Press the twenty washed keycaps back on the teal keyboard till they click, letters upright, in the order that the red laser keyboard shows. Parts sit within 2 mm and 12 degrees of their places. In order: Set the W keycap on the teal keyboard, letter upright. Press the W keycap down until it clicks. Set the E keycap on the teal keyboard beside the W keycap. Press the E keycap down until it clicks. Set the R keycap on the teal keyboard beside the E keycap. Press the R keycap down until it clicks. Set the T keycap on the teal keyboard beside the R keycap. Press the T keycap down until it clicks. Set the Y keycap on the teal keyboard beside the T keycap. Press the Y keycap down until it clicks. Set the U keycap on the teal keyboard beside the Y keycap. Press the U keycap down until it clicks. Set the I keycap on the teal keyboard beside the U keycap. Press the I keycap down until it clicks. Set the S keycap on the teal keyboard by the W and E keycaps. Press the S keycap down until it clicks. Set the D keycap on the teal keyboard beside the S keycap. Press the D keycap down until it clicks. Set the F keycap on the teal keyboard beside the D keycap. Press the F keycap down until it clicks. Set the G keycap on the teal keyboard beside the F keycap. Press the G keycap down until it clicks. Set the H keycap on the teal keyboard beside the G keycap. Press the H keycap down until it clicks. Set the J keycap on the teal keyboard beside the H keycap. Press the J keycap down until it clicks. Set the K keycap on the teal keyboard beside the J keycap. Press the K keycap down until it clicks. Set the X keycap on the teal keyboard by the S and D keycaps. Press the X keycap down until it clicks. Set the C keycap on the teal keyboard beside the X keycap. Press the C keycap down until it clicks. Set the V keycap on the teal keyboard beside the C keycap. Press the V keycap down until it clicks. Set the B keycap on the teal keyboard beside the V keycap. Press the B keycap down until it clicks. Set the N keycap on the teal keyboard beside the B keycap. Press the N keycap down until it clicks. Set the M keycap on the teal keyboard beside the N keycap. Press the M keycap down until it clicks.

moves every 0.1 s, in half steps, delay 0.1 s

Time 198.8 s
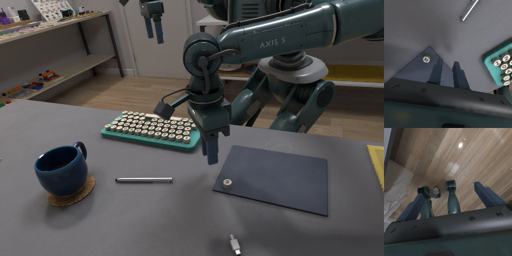C531 R460554496501600500458500591110e457511570 L502587355500600500471500596023e576523363

L527516463500502500500
L514510477
L508508488
hold
L501500498
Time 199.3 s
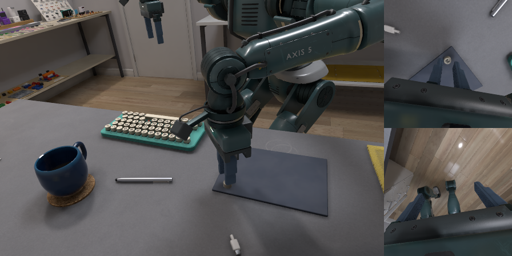C531 R460554496501600500458500591110e457511570 L508590346500600500473500596023e580524363

hold
hold
L500506500
L497514501
L498518499
L500516500
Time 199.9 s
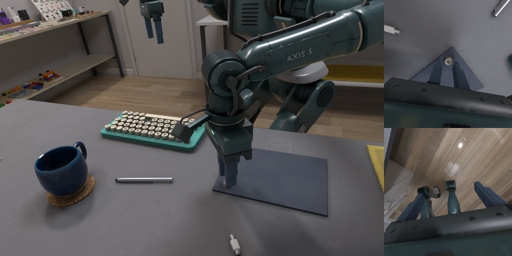C531 R460554496501600500458500591110e457511570 L508592346500600500473500596023e580524363

hold
hold
L500500500
hold
L500500500500500500477
hold
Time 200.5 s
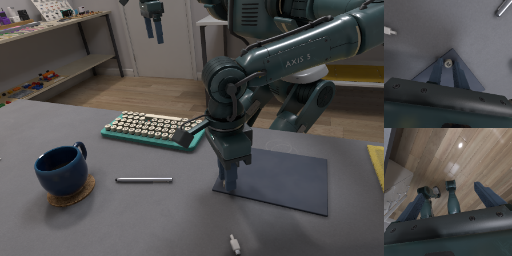C531 R460554496501600500458500591110e457511570 L508594346500600500473500596022e580525363

hold
hold
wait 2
L500486500
L497470501
L490462511500494500500
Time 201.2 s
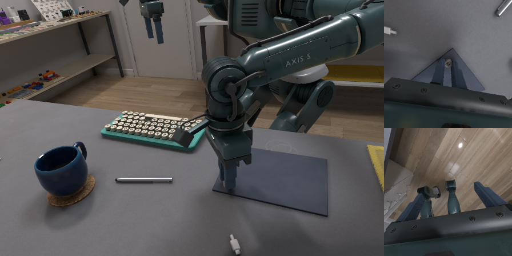C531 R460554496501600500458500591110e457511570 L508593346500600500473500596015e580524363

L481464525501484498500
L466470546501470498500
L451476566500458500500
L437484585498448499500e446480504
L426490598500440500500e426476507
